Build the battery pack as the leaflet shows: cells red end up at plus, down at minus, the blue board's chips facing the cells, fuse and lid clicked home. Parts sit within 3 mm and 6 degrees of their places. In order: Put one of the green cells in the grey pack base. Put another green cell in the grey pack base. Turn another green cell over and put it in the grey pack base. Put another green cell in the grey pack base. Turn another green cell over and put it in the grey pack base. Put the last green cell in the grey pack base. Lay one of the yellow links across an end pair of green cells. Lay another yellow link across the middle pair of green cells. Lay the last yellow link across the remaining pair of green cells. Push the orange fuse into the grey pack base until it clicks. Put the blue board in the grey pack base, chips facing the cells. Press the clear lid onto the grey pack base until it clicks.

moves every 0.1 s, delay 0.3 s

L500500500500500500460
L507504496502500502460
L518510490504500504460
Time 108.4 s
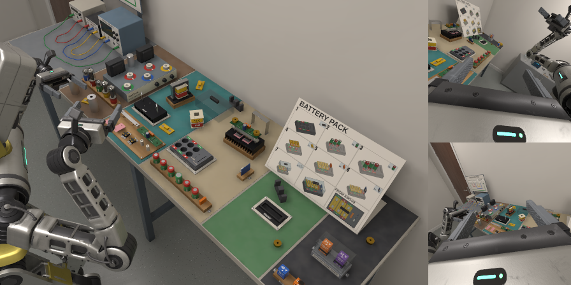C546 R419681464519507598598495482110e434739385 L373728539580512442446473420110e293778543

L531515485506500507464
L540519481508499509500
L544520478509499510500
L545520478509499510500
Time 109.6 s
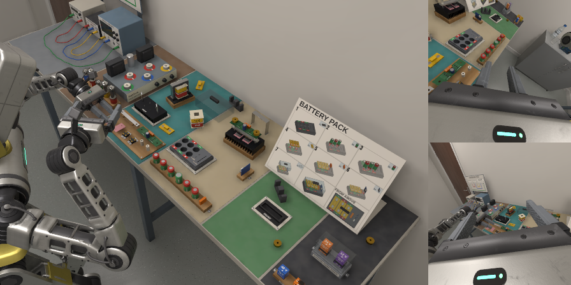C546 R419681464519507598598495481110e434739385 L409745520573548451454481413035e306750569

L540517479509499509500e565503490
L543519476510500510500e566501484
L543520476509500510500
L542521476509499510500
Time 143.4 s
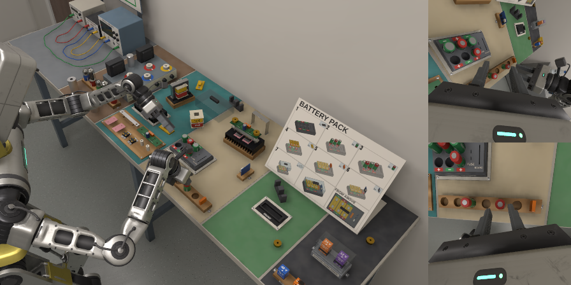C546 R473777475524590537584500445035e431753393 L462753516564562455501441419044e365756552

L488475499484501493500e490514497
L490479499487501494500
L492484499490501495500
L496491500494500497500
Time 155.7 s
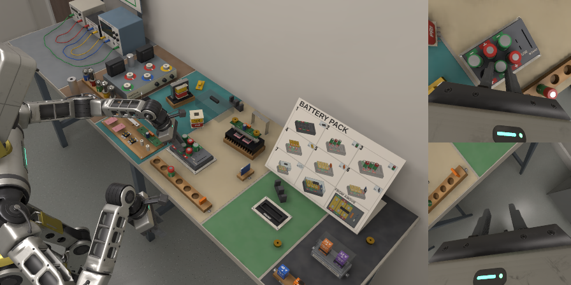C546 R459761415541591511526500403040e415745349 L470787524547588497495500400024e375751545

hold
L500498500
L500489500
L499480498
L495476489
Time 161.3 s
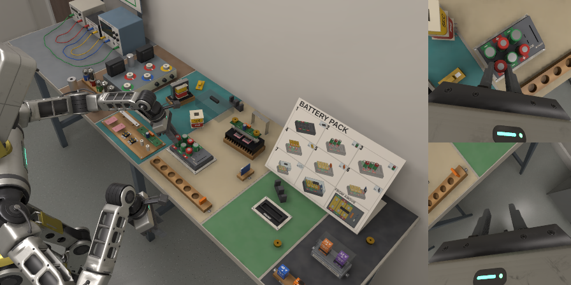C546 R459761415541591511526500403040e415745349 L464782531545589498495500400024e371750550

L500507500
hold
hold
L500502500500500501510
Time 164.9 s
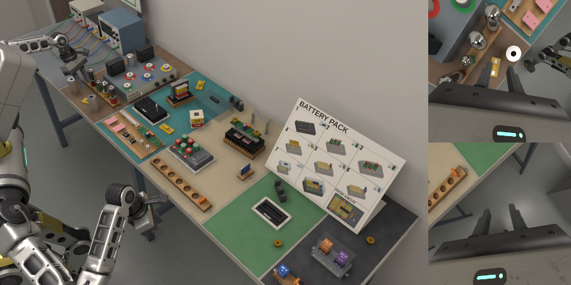C546 R459761415541591511526500403040e415744349 L359773606532594486460500408032e289710567

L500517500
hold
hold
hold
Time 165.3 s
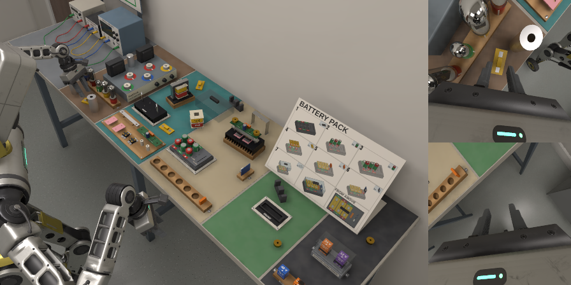C546 R459761415541591511526500403040e415744349 L357786608532594486460500408032e290712568

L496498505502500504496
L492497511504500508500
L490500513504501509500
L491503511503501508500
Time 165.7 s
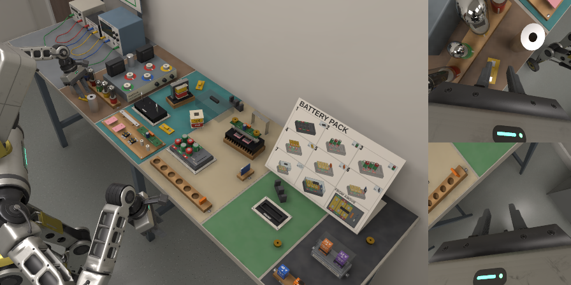C546 R459761415541591511526500403040e415745349 L357786608530595487460500408028e290712568

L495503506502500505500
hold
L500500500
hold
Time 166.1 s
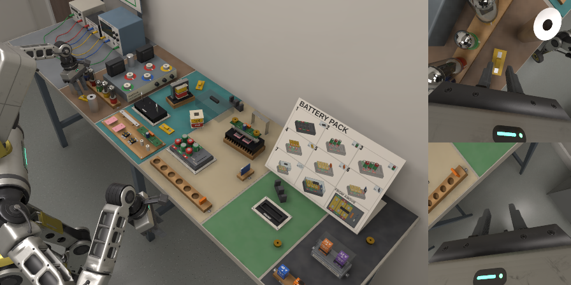C546 R459761415541591511526500403040e415745349 L353786613519598491459500409028e292714569

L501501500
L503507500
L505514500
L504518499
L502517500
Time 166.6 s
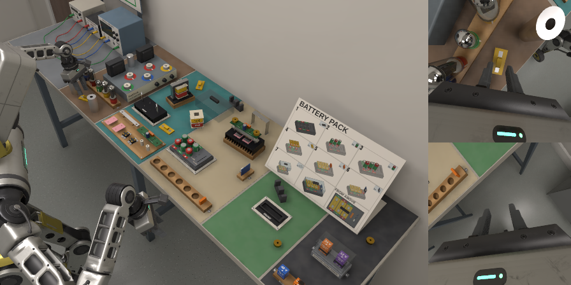C546 R459761415541591511526500403040e415745349 L354787613519598492459500409028e292714569

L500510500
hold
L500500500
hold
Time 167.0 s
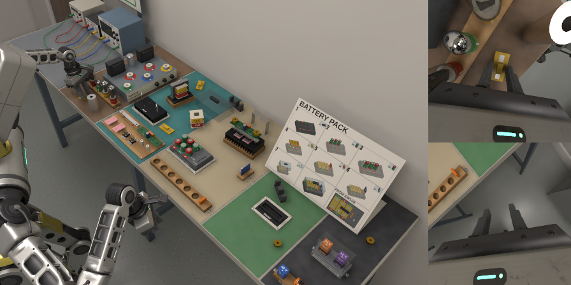C546 R459761415541591511526500403040e415745349 L355794613519598492459500409028e294718570

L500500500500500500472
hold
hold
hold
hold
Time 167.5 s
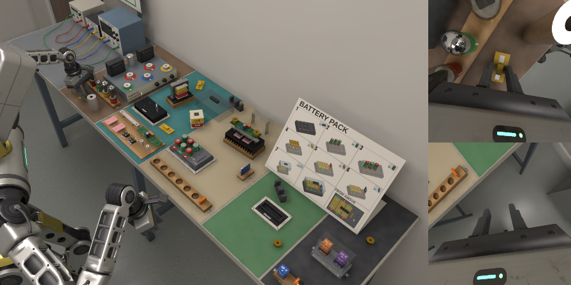C546 R459761415541591511526500403040e415745349 L355794613519598492459500409014e294718570

hold
L500487500
L500472500
L500458500
L502451499
L510453493500498500500
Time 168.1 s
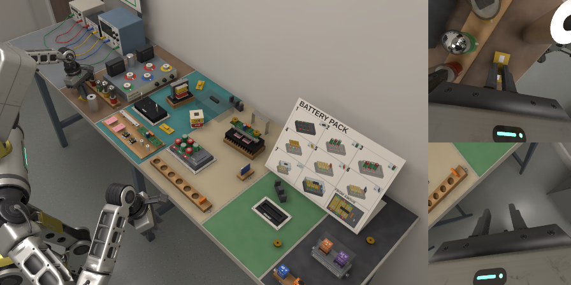C546 R459761415541591511526500403040e415745349 L355792613519598492459500409010e294717570

L521460485500497500500
L533469478499494500500
L540477474499490500500
L543484472500487500500
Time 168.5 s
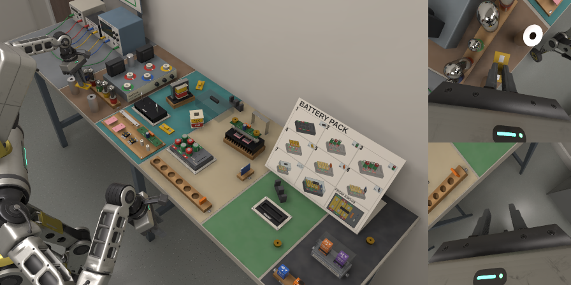C546 R459761415541591511526500403040e415744349 L357773612519598492461501408010e292713569

L544487471500486499500
L545490471500486499500e536531510
L545492471500486500500
L546493470500486500500
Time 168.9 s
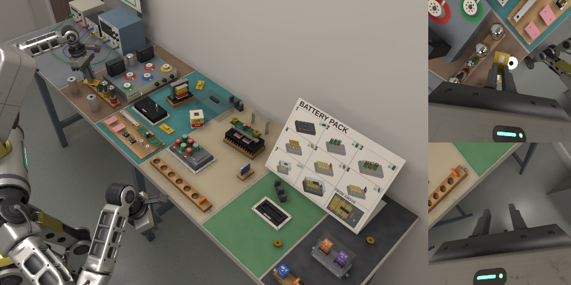C546 R459761415541591511526500403040e415745349 L372762601520598495473500404010e298721572

L545495470499486500500
L545496470499486500500e545507500
L545497470500486500500e544499498
L545498470500486500500e543495496
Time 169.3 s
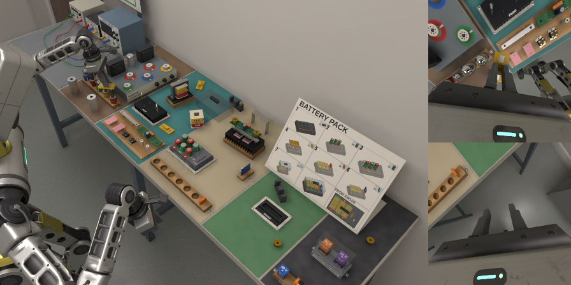C546 R459761415541591511526500403040e415744349 L392758588521598499494500400010e316733575

L545499470500486500500e543495493
L545500471500486499500e542492491
L545502470500486499500e541492488
L545503470500486499500
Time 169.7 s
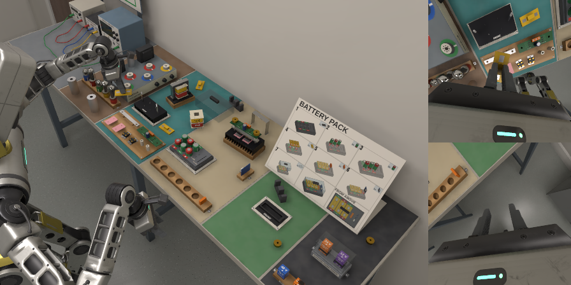C546 R459761415541591511526500403040e415744349 L411756574520598503515500401010e335735574

L545504470500486500500
L544506470500486500500
L544507470500486499500
L544510471500486499500
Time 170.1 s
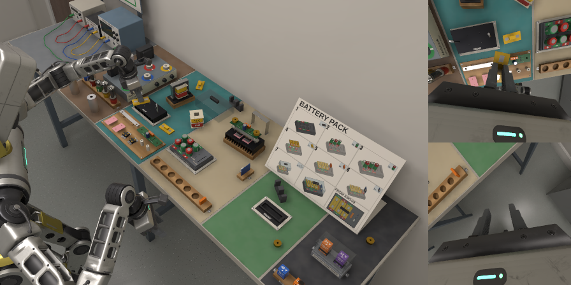C546 R459761415541591511526500403040e415745349 L430757561520598507535500406010e354732568

L544512471500486499500
L543516471500488500500
L540519473500490500500
L531525479500493499500
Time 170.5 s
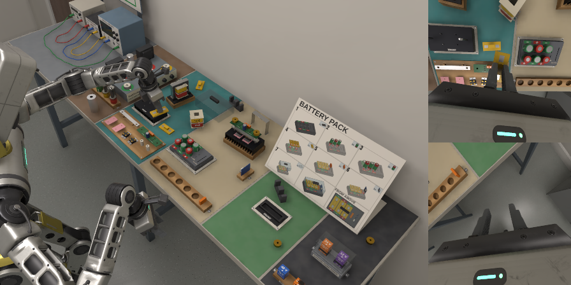C546 R459761415541591511526500403040e415745349 L452761546517598512556500417010e377730550

L521529486
L511529494
L504525499
L500515500
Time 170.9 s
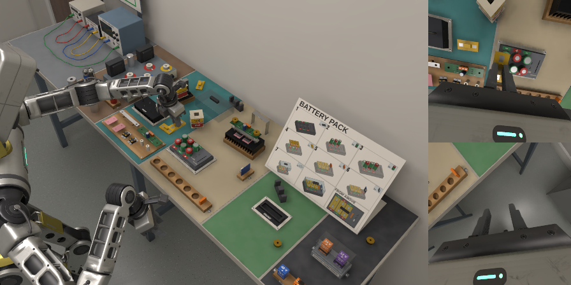C546 R459761415541591511526500403040e415745349 L466768536515598514567500425010e387729537

hold
hold
hold
L500501500
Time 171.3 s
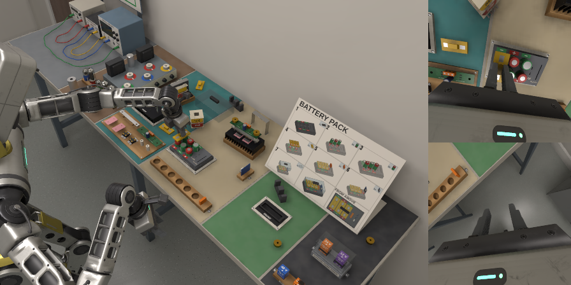C546 R459761415541591511526500403040e415745349 L469779535516598514567500426010e388733533

L499502499500500501500
L499504499
L500505499
L500506500
L500505500
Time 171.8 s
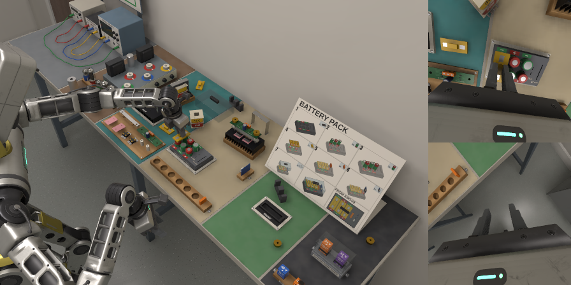C546 R459761415541591511526500403040e415745349 L468779534515598514567500426010e388733533

L500504500
hold
hold
hold
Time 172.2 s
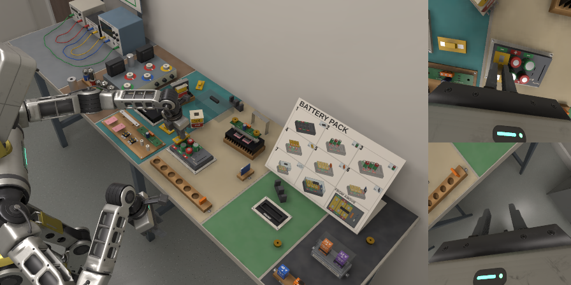C546 R459761415541591511526500403040e415745349 L468781534515598514567500426010e388734533

L500500500500500500519
hold
hold
hold
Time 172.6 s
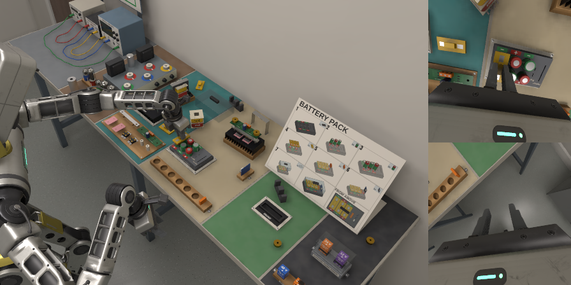C546 R459761415541591511526500403040e415745349 L468782534515598514567500426010e388734533

L499495501
L498487502
L493483509502499498500
L485487519504498496500
L476496530506497494500
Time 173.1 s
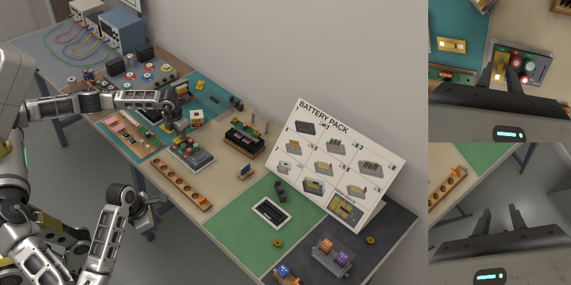C546 R459761415541591511526500403040e415745349 L468781534515598514567500426029e388734533

L471505535508497492500
L471512535508497492500
L474516532508497492500
L479517526507497493500
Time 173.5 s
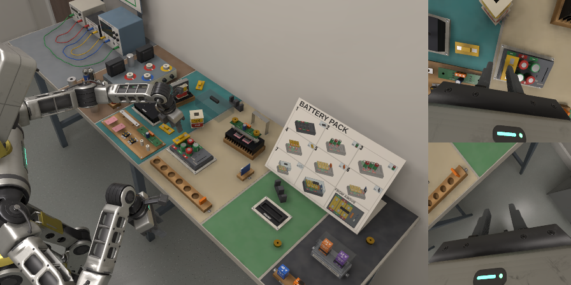C546 R459761415541591511526500403040e415745349 L462776542520596520569500427029e381735545

L485517519505498496500
L491513511
hold
L499501501500500500500
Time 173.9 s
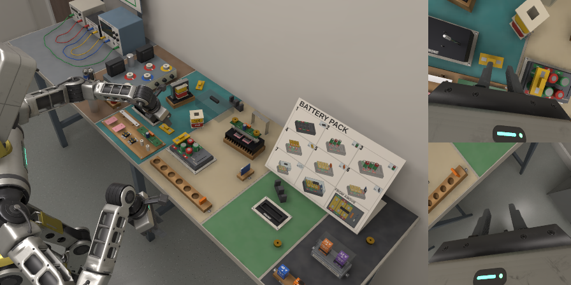C546 R459761415541591511526500403040e415745349 L451782556531590532572500431029e366741559

hold
hold
L505506504500501499510
L509513508
L506519507
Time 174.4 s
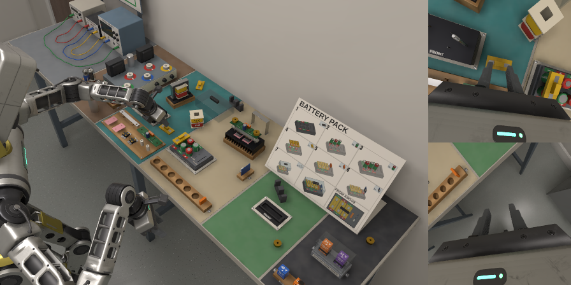C546 R459761415541591511526500403040e415745349 L449785559531589534573500431029e363743560

L502519503
L500512500
hold
hold
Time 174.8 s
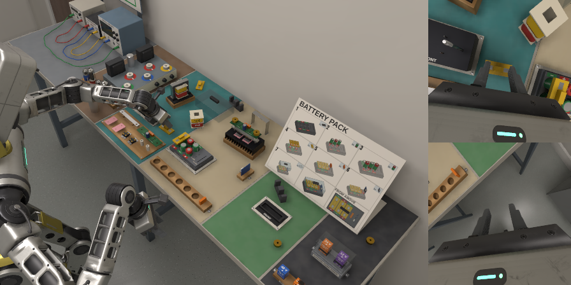C546 R459761415541591511526500403040e415745349 L451790561532589533572500431039e363745559

L500500500500500500460
hold
hold
hold
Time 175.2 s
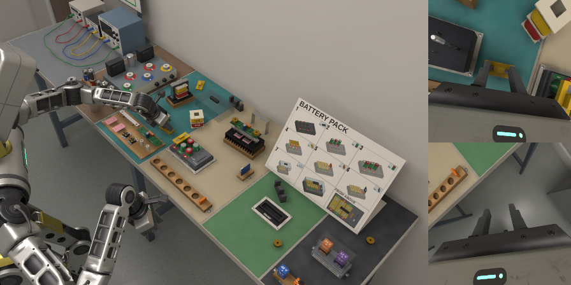C546 R459761415541591511526500403040e415745349 L451793561533588534572500431039e363746559

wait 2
L499488500
L497475499500502500500
L492462498500507500500
L488457496500511500500
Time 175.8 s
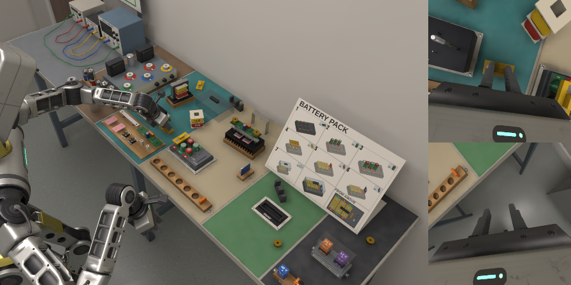C546 R459761415541591511526500403040e415745349 L451793561533588533572500431022e363746559

L484457495500515500500
L481461493500518500500
L478465492500518500500
L475468492500518501500
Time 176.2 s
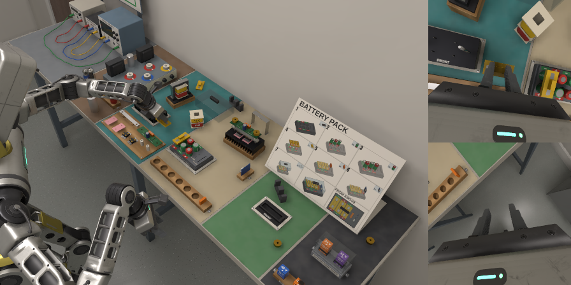C546 R459761415541591511526500403040e415745349 L448779560536588531565500424022e360740563

L471473491500518501500
L468478490500518500500
L465483490500519500500
L463489489499519501500
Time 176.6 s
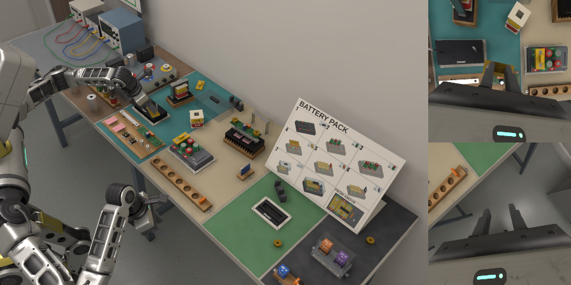C546 R459761415541591511526500403040e415745349 L439763557543588520543500410022e350735569

L462495488499518501500
L462500488500518500500
L461504489500518500500
L461509489499518501500
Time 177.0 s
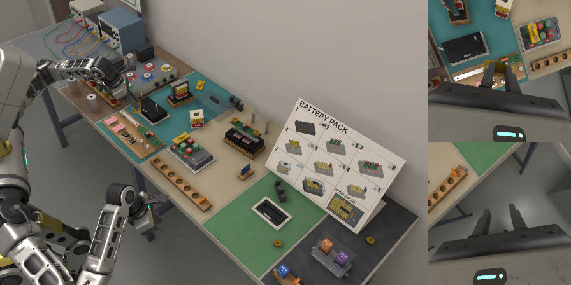C546 R459761415541591511526500403040e415745349 L422755552547588506513500401022e331731575

L463513489499518501500
L465515489500518500500
L470515491500515500500
L478513494500512500500
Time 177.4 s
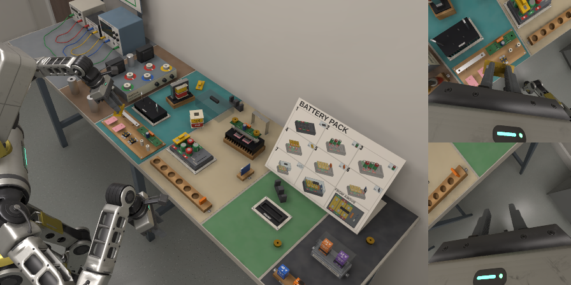C546 R459761415541591511526500403040e415745349 L407757548547588495489500401022e317729576

L489508497
hold
L499501500500500501500
hold
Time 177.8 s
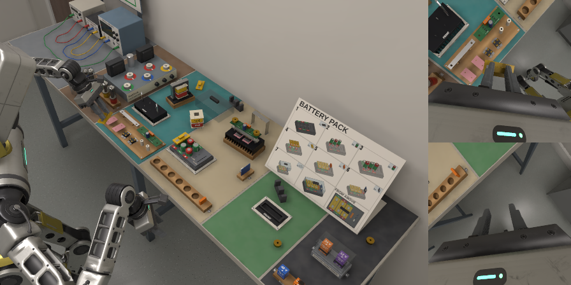C546 R459761415541591511526500403040e415745349 L394763545545588485467501406022e301723573

hold
B501500501
B508500505
B521500513
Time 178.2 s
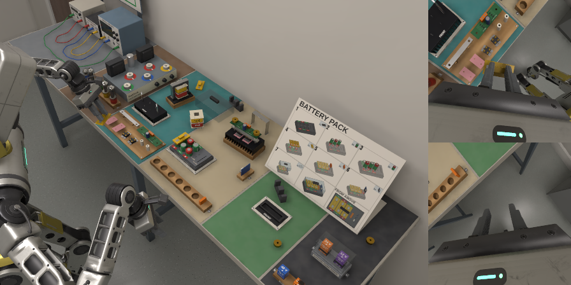C546 R459761415541591511526500403040e415745349 L393763544544589484465500406022e300723573

B535501523
B547501531
L501500501499500500500 B556502536
R501500501 L500500501 B559502539
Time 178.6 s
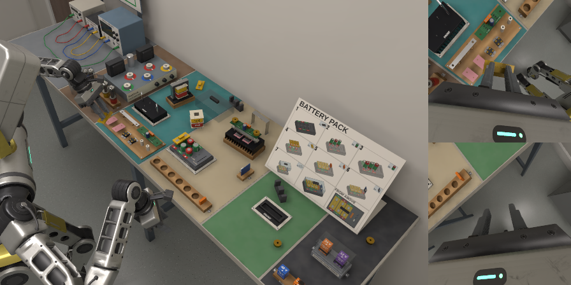C546 R465761420541590512529500404040e420744352 L395763548544588486468501405022e301723573

B558502538
B553502535
B544501529
B531501521
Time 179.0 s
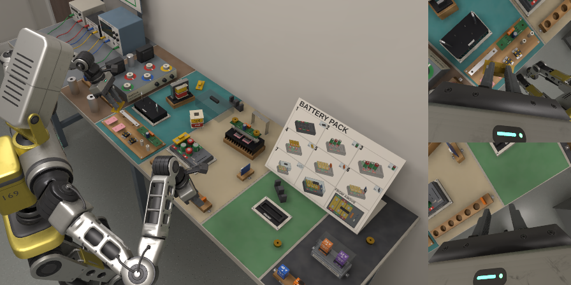C546 R489761446539591517539500408040e450745371 L406763565546588490479500402022e308723579

B516500511
R498499498 L500499498 B504500500
B499500488
B499500476
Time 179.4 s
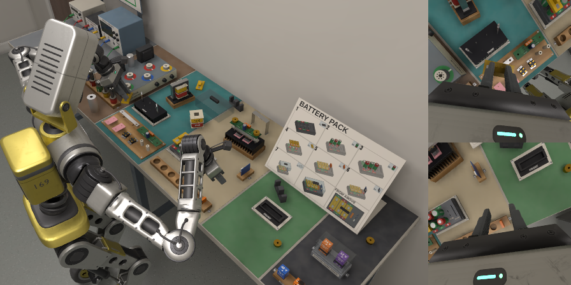C546 R505761466537591519546500411040e474745390 L412764578546588493486500401022e314723584

B500500464
R501500499500501500500 B500500453
R500500498 B500500443
L501500500 B500500435
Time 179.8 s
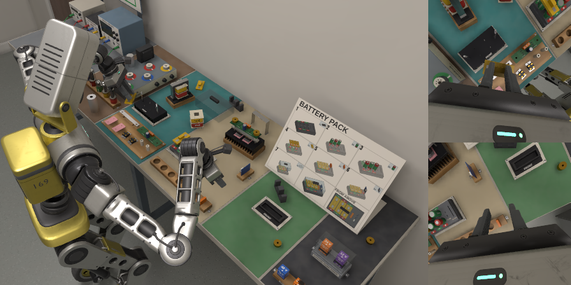C546 R504761459538591518542500409040e472744388 L417763575546588491482500402022e319723587

B501500429
L500500499500501500500 B501500425
B500500424
B500500424
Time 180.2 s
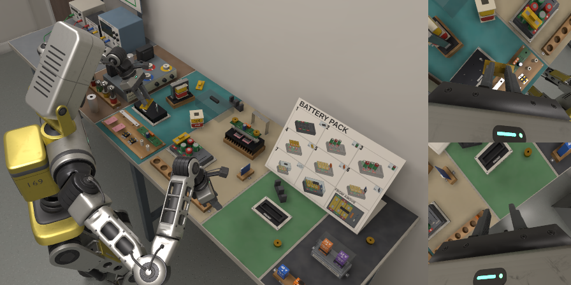C546 R500761435541591510524500403040e457744372 L436763565544588483464500407022e340723594

L500499500 B500500426
B500500429
B500500436
B500500444
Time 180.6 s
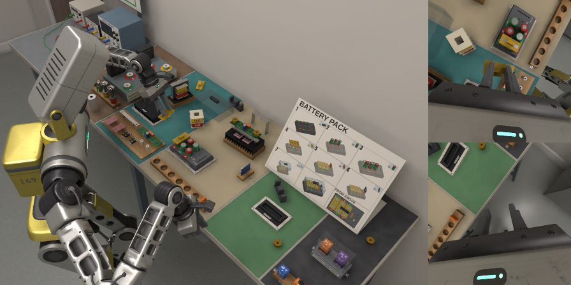C546 R490761407542591501501500400040e434744355 L457763548538588473443500418022e370723598

B500500454
B500500465
L499500501 B500500478
R500500501 B500500490
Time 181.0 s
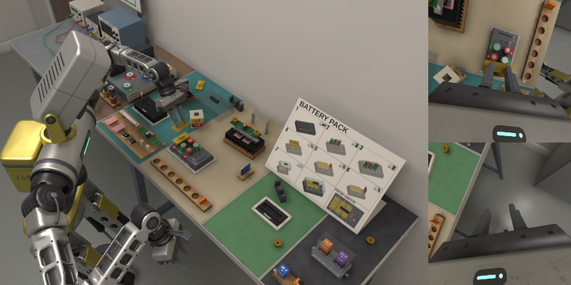C546 R477761386542591493483500401040e411744345 L470763531533588467429500430022e396723596

R501500502 L499501501500499500500
R501500501 L500501501
hold
hold
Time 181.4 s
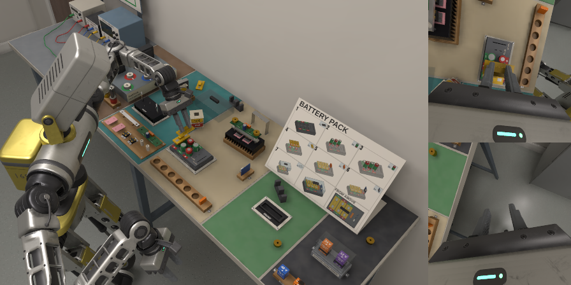C546 R472761381541591490477500403040e402745343 L474763526531588465425500433022e405723594

hold
L500509500
L501518501
L502525502
L502527502
